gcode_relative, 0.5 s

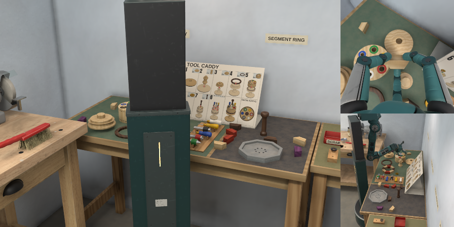R 423 33 157, 66 7 -75, -25 -92 -31, 34, tips 0 -24 152, 20 12 151, -25 14 153. Base. Camera -1546 22 760, 94 -4 -35, -6 -100 -2

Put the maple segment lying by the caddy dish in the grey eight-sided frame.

G91 G1 X-40.8 Y-126.7 Z-1.5 A-2.4 B1.0 C-18.1 S19.7
